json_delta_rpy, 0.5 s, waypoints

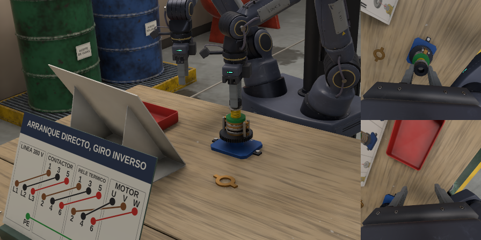R 457 -122 162, 0 0 -100, -71 -71 0, 72. L 466 138 154, 0 0 -100, -84 -55 0, 35. Base. Camera 1456 1233 759, -53 -74 -41, -79 60 -6

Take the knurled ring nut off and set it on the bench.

{"right": {"position": {"x": -0.1, "y": -0.3, "z": 0.0}}, "left": {"position": {"x": -1.2, "y": -1.6, "z": 4.0}, "rotation": {"roll": 0.0, "pitch": 0.1, "yaw": 47.7}, "grip": 0.23}, "base": {"forward": 0.1, "left": -0.1, "turn_left": 0.0}}
